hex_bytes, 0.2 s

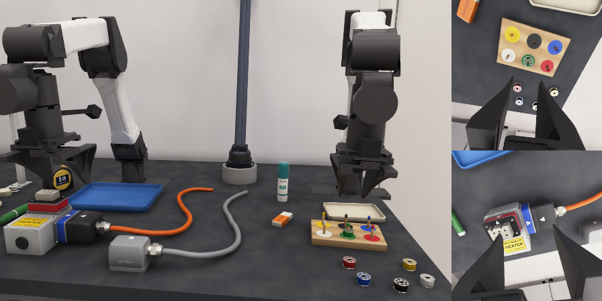R -299 210 670, 3 100 2, 98 -3 -19, 75. L 231 223 635, -4 100 0, 99 4 -14, 38. Camera 327, 0 23 97, 100 0 0

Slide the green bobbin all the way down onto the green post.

done
